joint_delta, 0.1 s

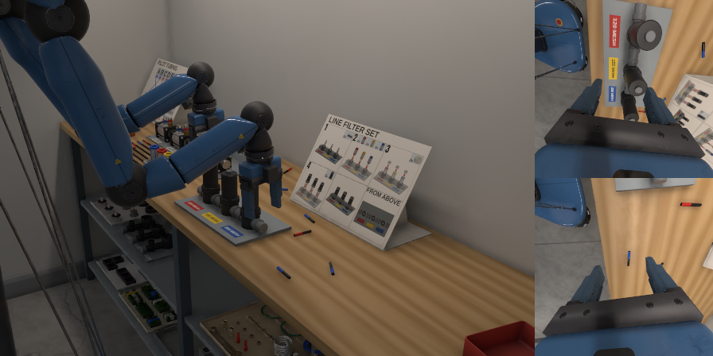R joints 12 10 108 0 -114 72, 485 -301 164, 6 -2 -100, 99 11 6, 74. L joints -22 23 97 0 -114 -73, 537 34 204, 9 -3 -100, 99 -9 9, 74. Torso joints 818. Base. Camera -235 -1323 711, 54 76 -35, 81 -58 0

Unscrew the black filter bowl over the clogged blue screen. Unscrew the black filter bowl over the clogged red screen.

R422528481505504791500 L527509486501500247500
